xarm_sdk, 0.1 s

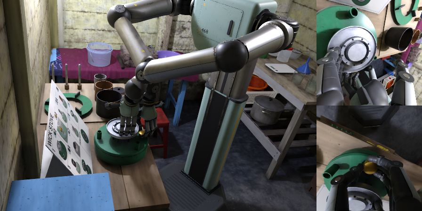R 427 -57 84, 0 0 -100, 1 100 0, 29, tips 0 -22 144, 23 6 142, 0 25 147, -23 16 146. L 502 -107 163, -25 -45 -86, -42 -75 52, 126, tips 0 75 145, 23 -74 147, 0 -75 146, -23 -74 147. Base. Camera 1170 642 846, -65 -56 -52, -71 69 14
right.set_servo_cartesian([426.6, -57.3, 84.2, 179.8, 0.1, 179.4])
right.set_gripper_position(192)
right.move_thumb(0.0, -21.6, 144.3)
right.move_index(23.0, 5.9, 141.8)
right.move_middle(0.0, 24.6, 147.2)
right.move_ring(-23.0, 16.2, 145.8)
left.set_servo_cartesian([501.9, -107.3, 163.4, 148.9, -0.3, -29.1])
left.set_gripper_position(850)
left.move_thumb(0.0, 75.5, 145.0)
left.move_index(23.0, -73.9, 146.5)
left.move_middle(0.0, -74.8, 146.3)
left.move_ring(-23.0, -74.4, 146.5)
base.move(0.0, 0.0, 0.0)

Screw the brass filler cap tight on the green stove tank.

right.set_servo_cartesian([424.9, -58.4, 85.4, 179.9, 0.0, 163.4])
right.set_gripper_position(94)
right.move_thumb(0.0, 5.4, 131.2)
right.move_index(23.0, 3.9, 140.8)
right.move_middle(0.0, 1.6, 139.2)
right.move_ring(-23.0, 2.9, 140.7)
left.set_servo_cartesian([497.8, -110.6, 159.1, 146.9, -0.3, -29.3])
left.set_gripper_position(789)
left.move_thumb(0.0, 75.7, 144.9)
left.move_index(23.0, -72.4, 146.9)
left.move_middle(0.0, -58.8, 151.3)
left.move_ring(-23.0, -77.2, 145.9)
base.move(-0.2, 0.1, 0.0)
